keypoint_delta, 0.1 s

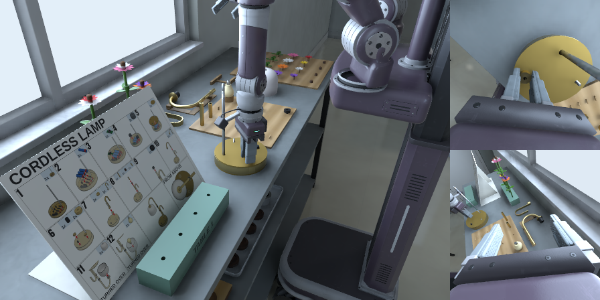R 1 299 1395, -63 49 -61, -69 1 72, 94. L 65 571 841, 0 100 0, -33 0 94, 22. Base. Camera 1421, 0 55 84, 100 0 0

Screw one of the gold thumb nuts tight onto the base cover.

R499500500 L499502499503501494498500504 B500500500
